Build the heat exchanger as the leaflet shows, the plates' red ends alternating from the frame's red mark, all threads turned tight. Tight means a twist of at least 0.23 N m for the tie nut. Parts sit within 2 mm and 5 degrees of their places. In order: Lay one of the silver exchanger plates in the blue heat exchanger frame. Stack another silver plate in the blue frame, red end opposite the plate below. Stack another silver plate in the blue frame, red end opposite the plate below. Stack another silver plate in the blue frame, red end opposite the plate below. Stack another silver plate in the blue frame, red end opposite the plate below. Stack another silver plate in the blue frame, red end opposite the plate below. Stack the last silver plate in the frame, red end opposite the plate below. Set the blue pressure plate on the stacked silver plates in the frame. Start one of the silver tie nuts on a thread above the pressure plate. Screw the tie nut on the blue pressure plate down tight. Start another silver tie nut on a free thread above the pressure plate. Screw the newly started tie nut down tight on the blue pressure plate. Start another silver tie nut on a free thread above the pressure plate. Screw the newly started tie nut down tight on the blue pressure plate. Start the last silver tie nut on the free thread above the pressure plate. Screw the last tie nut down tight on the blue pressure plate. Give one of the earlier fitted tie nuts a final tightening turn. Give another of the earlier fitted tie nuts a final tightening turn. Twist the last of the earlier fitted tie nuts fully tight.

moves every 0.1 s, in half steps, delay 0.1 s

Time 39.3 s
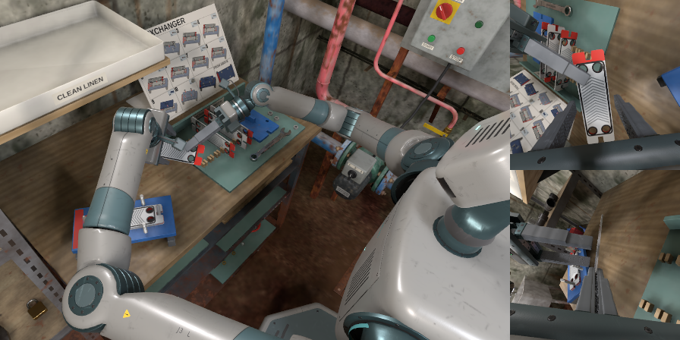C548 R470681427425544450510582557002e602675463 L459680426510582556486557419073e456646306

hold
L503502500501500502482
hold
L502498499500500500500
hold
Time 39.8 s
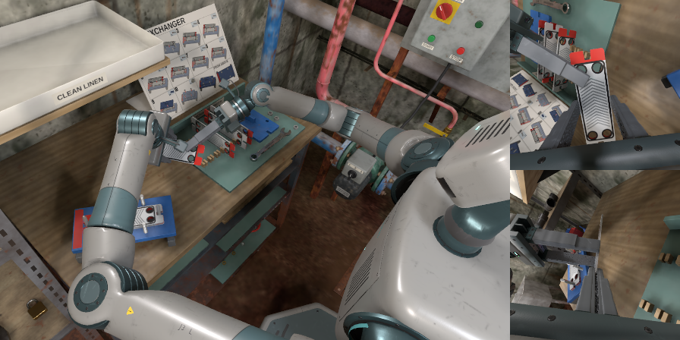C548 R470681427425544450510582557002e602675463 L459682428510582557485558420059e457646306

R500498497500500500518 L500498497
L500498497500500500494
R502498496
hold
R503496498
R511492504 L498498494
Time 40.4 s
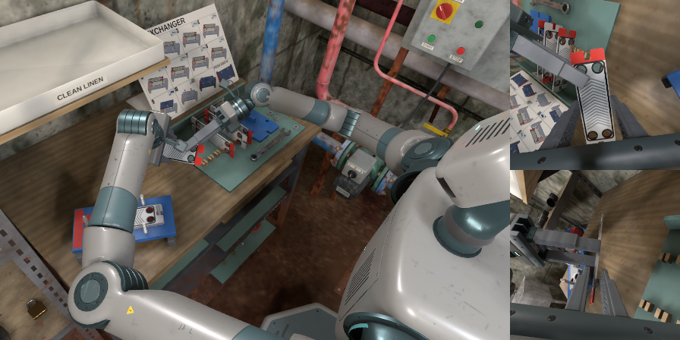C548 R470681427425544450510582557020e603675463 L459682428510582556485557419059e457646306

R521486511 L493500490500498500500
R539480525503502498500 L485498477497496500500
R555478539511506494500 L476494458490492500500
R565486549523512490500 L465480434480486500500
R568498556535518483500 L460470412470480497500
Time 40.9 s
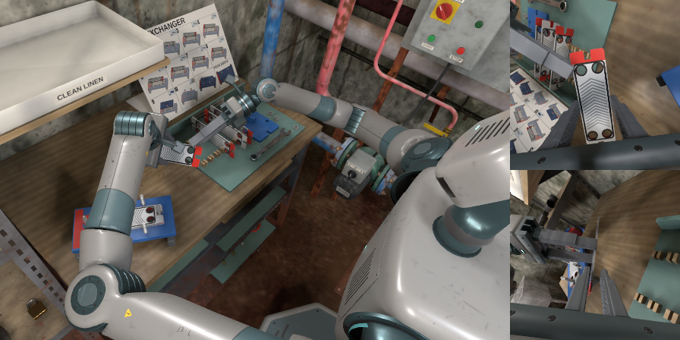C548 R477678432425547453513580559020e611669466 L456682424508584554488555417059e455644303

R569512561546524478500 L456470393463474498500
R569520563552528476500 L452478381458470497500
R568522566555530473500 L451490374456470498500
R569522568558530474500 L451502369455470497500
R571518569558530474500 L451510366455470497500
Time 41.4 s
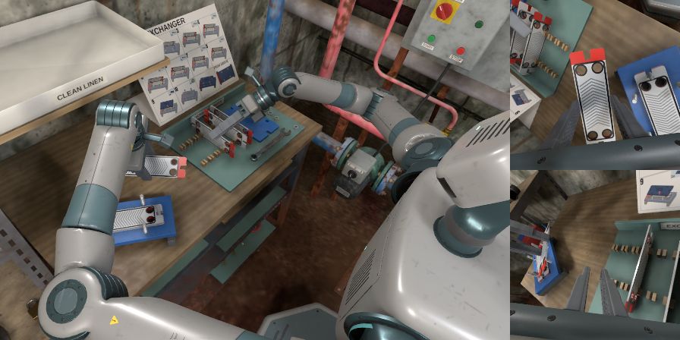C548 R491681445429569486536552577020e619657471 L447678401502595531506531405059e451633297

R571516569558532474500 L452514371456470498500
R569514568555530473500 L458518386462474499500
R566512563552530476500 L467520407469478499500
R555508549543524480500 L478520439479486499500
R541504534532518486500 L491516464487492500500
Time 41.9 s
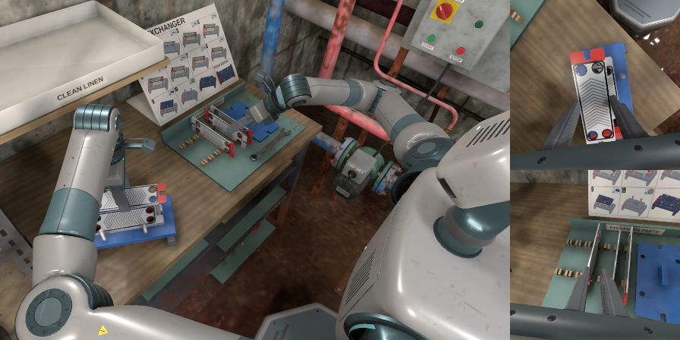C548 R505685459444578530559512580020e618654472 L438682378500600504524504403059e449630292

R525502519518510491500 L498510484
L500504493
R504498502
hold
hold
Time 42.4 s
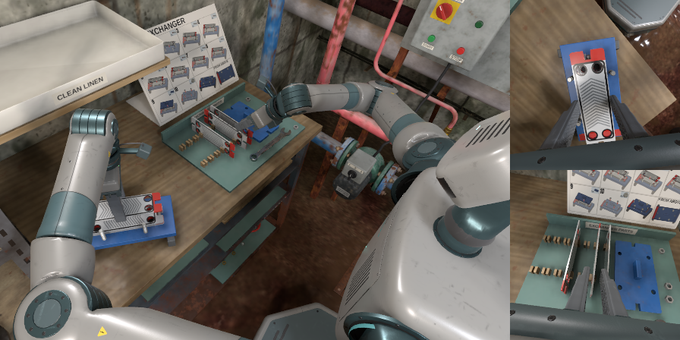C548 R509686463450576541564500577020e617655472 L437684375500600500527500404059e449630292

R499506498 L500502497
R496514501 L500506497
R492528503 L500514497
R488538507 L500522497
R487546510502500499500 L500532497
R487546510 L502538499
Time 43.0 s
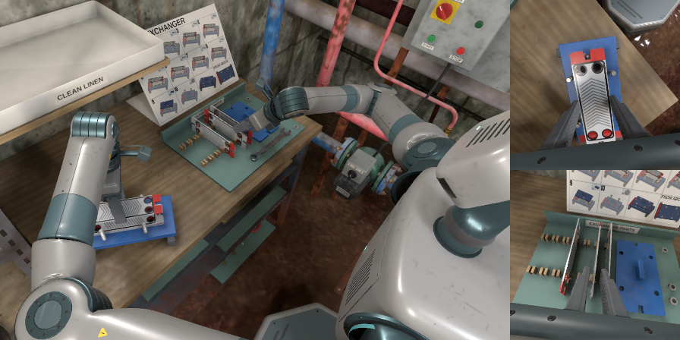C548 R508691464451577541564500577020e617657471 L437687375500600500526500404059e449632292

R490536507 L502540499e505534504
R492526503500500500500 L502538496e504530502
L502530496
R499504498 L500520497
hold
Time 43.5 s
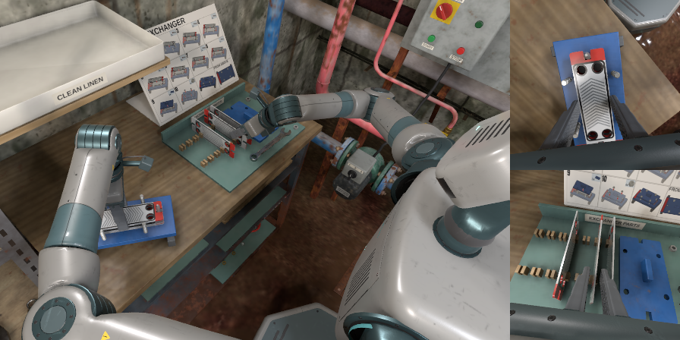C548 R506698466451577541564500577020e616660470 L437695375500600500526500404059e450637291

L500504497
hold
hold
hold
R500498497500500500480 L502498499500502500517
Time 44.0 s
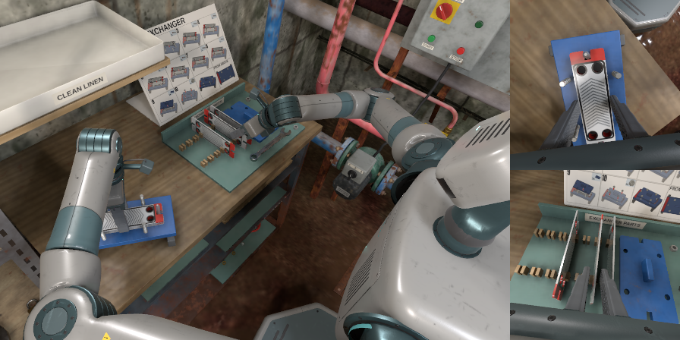C548 R506698466451577541564500577020e616660470 L437696375500600500526500404059e450637291

hold
L502496499
hold
hold
hold
R500496497 L500496497
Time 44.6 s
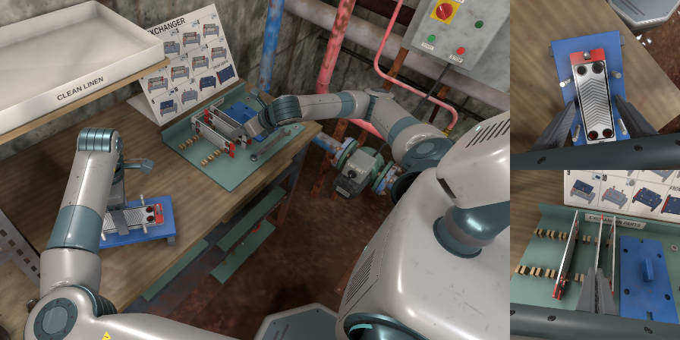C548 R506698466451577541564500577002e616660470 L437696375500600500526500403076e450637292

R502486499 L500490497
R502472499 L502480496
R502446499 L502466496
R499428496 L503452498
R494418489497498502500e478480507 L505446506503502500500
R485422481491494504500e480482507 L508444517508504501500
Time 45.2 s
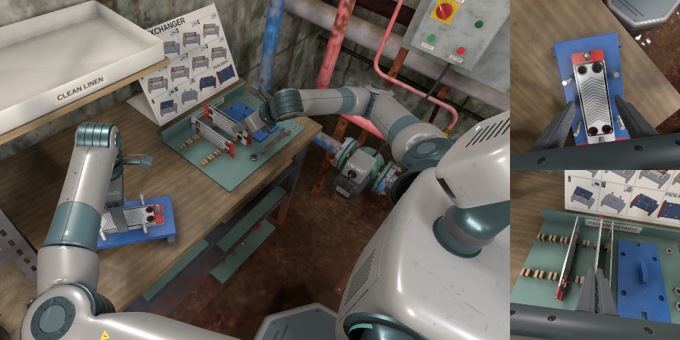C548 R506690466451577541564500577002e614656471 L437690375500600500526500403076e449634292

R468442464478488511500e484494502 L518452539516510501500
R450464445465482517500e490502500 L529460561524516502500
R434482427456476521500 L540470582531522501500
R424494417448472524500 L546474596537524502500
R419498411445470527500 L548478599540526500500
